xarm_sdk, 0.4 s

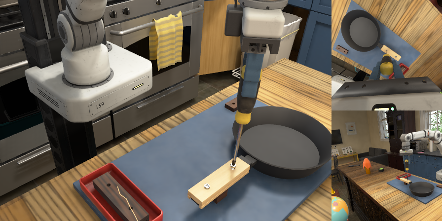R 682 -99 249, 1 -2 -100, 57 -82 2, 31. Camera 896 -503 508, -57 59 -58, 72 70 0
arm.set_servo_cartesian([682.0, -98.7, 248.8, 178.9, 0.0, 35.0])
arm.set_gripper_position(241)

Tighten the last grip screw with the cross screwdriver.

arm.set_servo_cartesian([682.0, -100.8, 246.4, 179.8, -0.2, -21.8])
arm.set_gripper_position(169)
